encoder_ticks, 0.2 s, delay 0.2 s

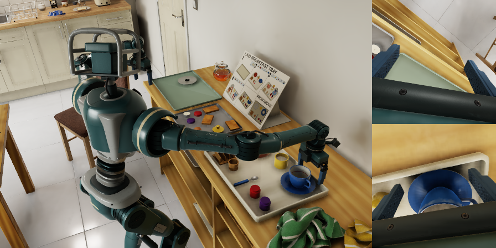R joints 85 63 -91 43 -87 84 4, 483 -618 54, 1 0 -100, -41 -91 0, 110. L joints 103 66 -84 105 100 -105 41, 420 332 215, 0 0 -100, -1 100 0, 110. Torso joints 381. Base. Camera -550 -1000 976, 58 61 -55, 69 -72 -6
3010,2766,1016,2538,1054,3002,2090,110,3219,2804,1090,3247,3188,849,2517,110,381,0,0,2048

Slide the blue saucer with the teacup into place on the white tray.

2974,2757,1018,2522,1066,2969,2082,110,3219,2804,1090,3247,3188,849,2517,110,381,0,0,2048
